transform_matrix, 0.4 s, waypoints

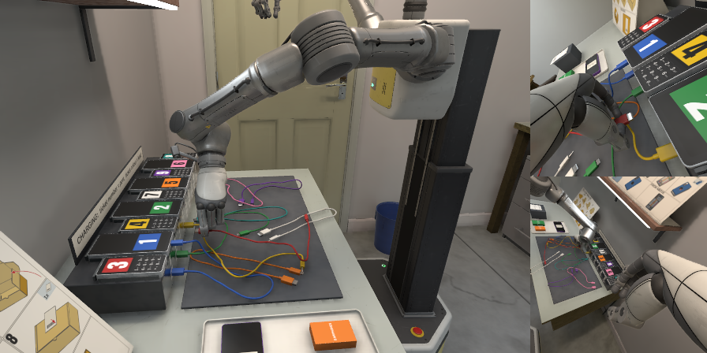R 478 -168 518, -12 12 -99, 72 69 0, 23, tips 15 31 134, 25 70 135, 6 71 135, -11 71 131. L 645 453 46, 5 2 -100, 16 -99 -1, 2, tips 18 -38 122, 20 -64 123, 7 -48 68, -11 -47 60. Base. Camera 516 1117 487, -1 -91 -41, -100 1 0
right matrix: -0.680 0.724 -0.118 0.478 0.713 0.690 0.124 -0.168 0.171 0.000 -0.985 0.518; gripper: 0.023; thumb: 0.015 0.031 0.134; index: 0.025 0.070 0.135; middle: 0.006 0.071 0.135; ring: -0.011 0.071 0.131
left matrix: 0.985 0.162 0.055 0.645 0.162 -0.987 0.015 0.453 0.057 -0.006 -0.998 0.046; gripper: 0.002; thumb: 0.018 -0.038 0.122; index: 0.020 -0.064 0.123; middle: 0.007 -0.048 0.068; ring: -0.011 -0.047 0.060
base: 0.000 0.000 0.000

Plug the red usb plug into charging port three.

right matrix: -0.680 0.723 -0.119 0.478 0.713 0.691 0.124 -0.167 0.172 -0.001 -0.985 0.519; middle: 0.006 0.070 0.135
left matrix: 0.986 0.156 0.064 0.661 0.155 -0.988 0.016 0.454 0.066 -0.006 -0.998 0.026; gripper: 0.000; thumb: 0.020 -0.061 0.112; index: 0.023 -0.043 0.111; ring: -0.011 -0.046 0.060
